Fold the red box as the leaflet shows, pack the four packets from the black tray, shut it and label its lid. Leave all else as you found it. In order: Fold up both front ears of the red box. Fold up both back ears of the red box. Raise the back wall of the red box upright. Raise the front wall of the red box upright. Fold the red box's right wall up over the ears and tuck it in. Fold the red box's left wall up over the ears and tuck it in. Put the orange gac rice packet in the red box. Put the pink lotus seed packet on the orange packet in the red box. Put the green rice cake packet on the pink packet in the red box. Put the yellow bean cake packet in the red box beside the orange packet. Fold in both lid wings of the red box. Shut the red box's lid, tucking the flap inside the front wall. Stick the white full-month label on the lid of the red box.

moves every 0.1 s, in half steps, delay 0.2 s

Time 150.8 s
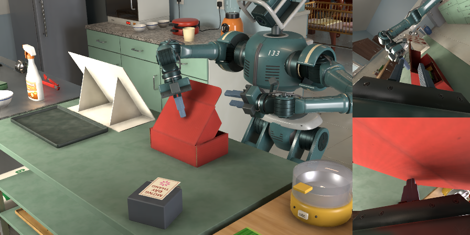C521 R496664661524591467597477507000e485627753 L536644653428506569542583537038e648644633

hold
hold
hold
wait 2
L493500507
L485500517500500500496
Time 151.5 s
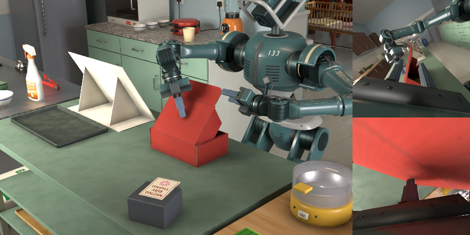C521 R496664661524591467597477507000e485627753 L534643655432500573553569549041e645645632

L477498528498500500500
L472496535498500502491
L475496533
L482498524500498500470
L490500512
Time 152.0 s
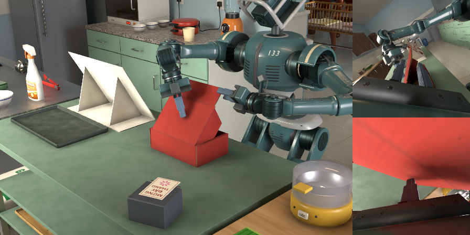C521 R496664661524591467597477507000e485627753 L529643661432500573552570549030e640645631

hold
L500500500
hold
hold
L502502500498500502500
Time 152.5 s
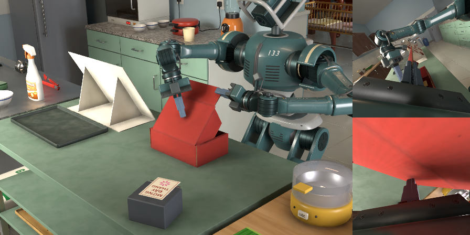C521 R496664661524591467597477507000e485627753 L527642664431500573552570549002e640645631

L505508503490500510500
L509516506479500522500
L514526512466500536500
L517536513455500546500
L514540512450500551500
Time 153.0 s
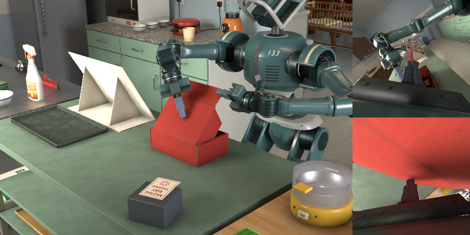C521 R496664661524591467597477507000e485627753 L529645665431500573543581540002e642648632

L510540510449500554500
R504500499 L505540507449500556500
R506502499 L503542506449500556500e502530510
R508502499 L500540500449500554500
R508502499 L495536497449500554500
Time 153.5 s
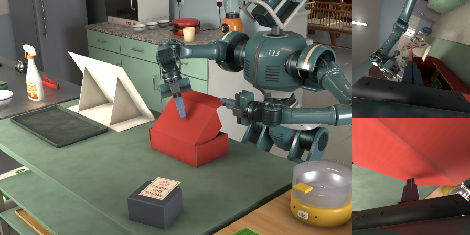C521 R497664661524591467597477507000e485626753 L532656668432500573497600498002e644657634

R510502498 L490534492449500554500
R510502498500498500500 L488530490454500551500
R508500499 L490520492464500539500
R506500499 L493512495478500524515
hold
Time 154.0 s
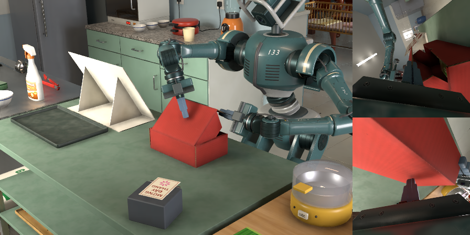C521 R499664661524591467597477508000e485626753 L530664666432500573457581459002e642664636

hold
hold
L500502500
L508504509503498495500
L518504519508500490500
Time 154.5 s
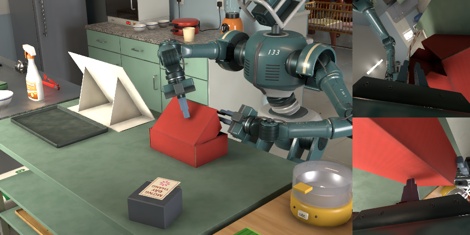C521 R500664661525591467597477508000e485626752 L530666666432500573449571452017e641666637

L532500533510500490500
L540492542507500493500
L535474547496500503500
L520456547488502510497
L503444538483508507500
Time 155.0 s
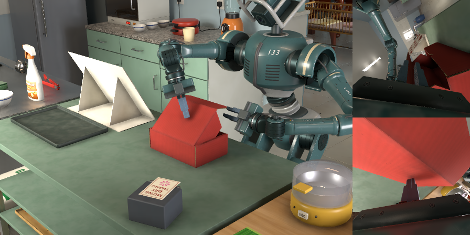C521 R500664661525591467597477508000e485626752 L538664674431500573453576455017e650663638

L486440525484512501486
L480450516487512498500
L483464509491508497500
L492482503496504499500
L498492500
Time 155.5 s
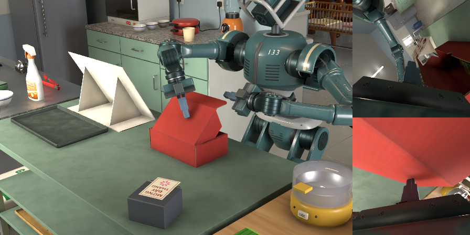C521 R500664661525591467597477508000e485626752 L535650681438508578447569450000e644657634

hold
hold
L495504495498500500500
L488510490496500503500e491498497
L483520485495500507500
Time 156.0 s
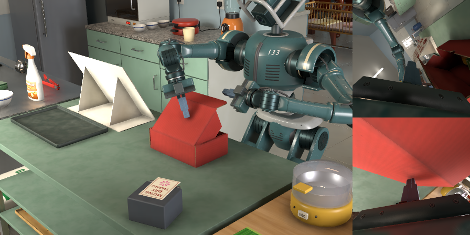C521 R500664661525591467597477508000e485626752 L535649681438509578447568450000e643657634

R502504502 L480528481492498514500
L483544483486496523500
L488556488479494530500
R504506501 L485562484475494533500
R507506503 L483558483474496537500
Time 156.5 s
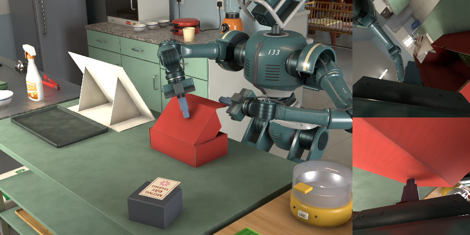C521 R500664661524591467597477508000e485626753 L531659677435507576438553442000e641663635

R507508505 L480556481472496539500
R507510505 L478552478472496539500
R507510505 L478544478472498537500
R507510507 L478536479475496533500
R507510507 L479526483482488524500
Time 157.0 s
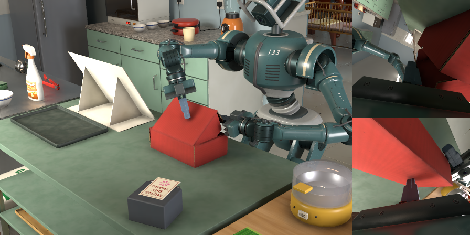C521 R500665661524591467597477508000e484627753 L527672673432502574428517433000e639673640

R507510507 L480514489490482512500
R509512506 L485506495497482505500
R512516508 L489500498502484500500
R512522508 L496498501
R514528510 L503498506500496500500
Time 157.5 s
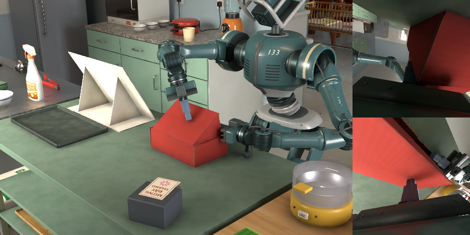C521 R502667663524591467597477508000e484628755 L522678671424500565435499424000e638679644

R514532510 L513498514
R512534510 L522496522
R510534508 L529496527
R507532507 L529500527
R505532505 L520500519e520492500
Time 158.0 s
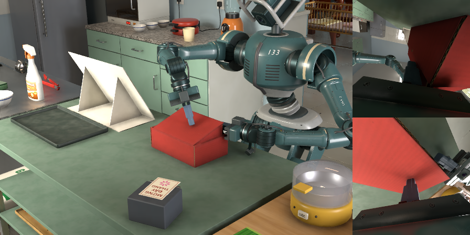C521 R504674665524591467597477508000e482630757 L525677674422500563437500422000e642679644

R505532503
R502526502 L502500502
R502520502
R502516502 L500500500
hold
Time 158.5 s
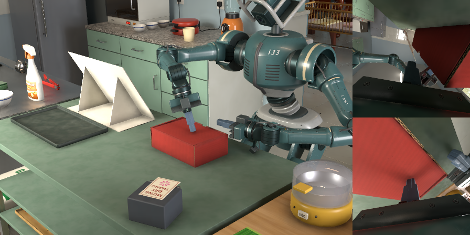C521 R505680665524591466597477508000e482634758 L529677678422500563437500422000e647678644

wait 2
R501506504 L501492492502500500500
R499494506 L501480482504496497500
R490474510500496502500 L493472459509488494500
R476456514495494505500 L482466432517478491510
R463448519489488508500 L467470402526464487507
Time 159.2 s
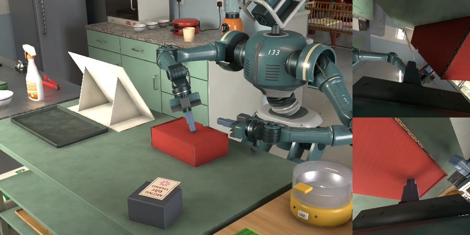C521 R504678667524591467597478509000e481632759 L529674673420500559441504420000e648676643

R451450523486484511500 L455476380536452484505
R443454524482480515500 L447482369544448484500
R443456524480478516500 L449486369548448485506
R447462522482480513500 L449490369553446489500
R456470518486484511500 L451494371556446492506
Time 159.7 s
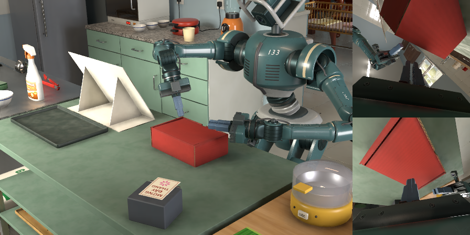C521 R491664673519589458596492526000e477629770 L516667642402498521480540411013e644670639

R472480513491490508500 L452500376557446498500
R487490506497494505500 L457508380558446504506
R494496501 L459520393559446510500
L462528401556446517503
L466532411553444523500
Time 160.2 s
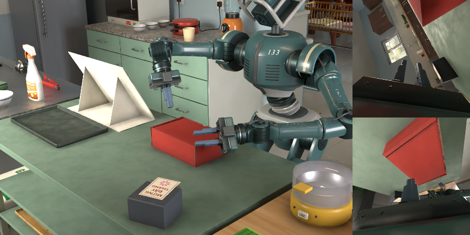C521 R485659676518587453594500535000e476628775 L504668609404500471517581444025e630667636

L471538418550444528500
L477540429544448533500
L481540436536454534500
L480540447527464528500
L480534457517476517500
